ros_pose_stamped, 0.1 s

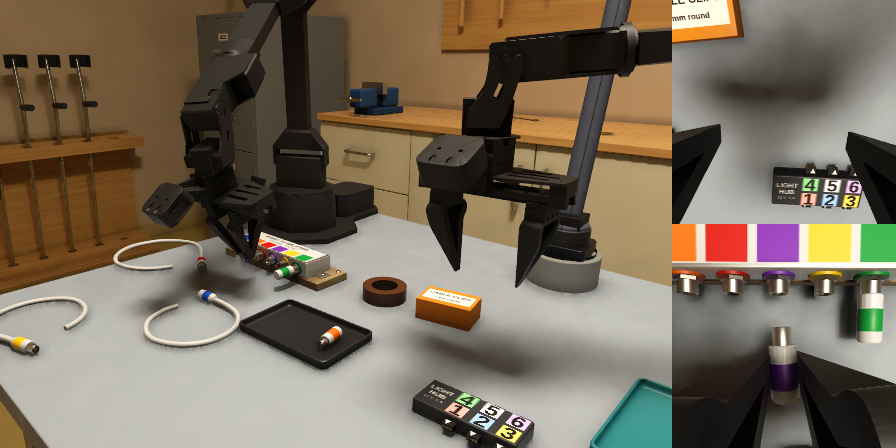R 313 -344 50, -26 0 -97, 1 100 0, 13. L 290 6 109, 2 1 -100, 1 100 1, 66. Camera 787 218 315, -74 -61 -29, -64 77 0
right_pose: {position: {x: 0.3127, y: -0.3444, z: 0.0501}, orientation: {x: -0.003, y: -0.992, z: -0.001, w: 0.129}}
right_gripper: {position: 0.0126}
left_pose: {position: {x: 0.2895, y: 0.0061, z: 0.1089}, orientation: {x: 0.007, y: 1.000, z: 0.004, w: 0.011}}
left_gripper: {position: 0.0660}

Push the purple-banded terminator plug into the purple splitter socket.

right_pose: {position: {x: 0.3089, y: -0.3471, z: 0.0400}, orientation: {x: -0.031, y: -0.992, z: -0.007, w: 0.126}}
right_gripper: {position: 0.0026}
left_pose: {position: {x: 0.2894, y: 0.0060, z: 0.1089}, orientation: {x: 0.008, y: 1.000, z: 0.004, w: 0.011}}
